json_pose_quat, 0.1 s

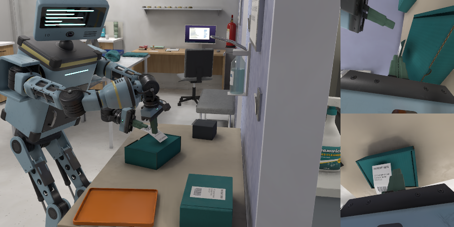R 632 -75 159, 0 20 -98, -1 -98 -20, 0. L 540 -2 139, 98 0 -21, -21 1 -98, 0. Base. Camera 1361 -1399 672, -43 86 -28, 90 45 1
{"right": {"position": [0.632, -0.075, 0.159], "rotation": [0.101, -0.995, 0.006, 0.000], "gripper": 0.000}, "left": {"position": [0.540, -0.002, 0.139], "rotation": [0.449, -0.547, 0.551, -0.442], "gripper": 0.000}, "base": [0.000, 0.000, 0.000]}

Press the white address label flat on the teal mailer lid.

{"right": {"rotation": [0.101, -0.995, 0.007, -0.001]}, "left": {"position": [0.540, -0.002, 0.138]}}
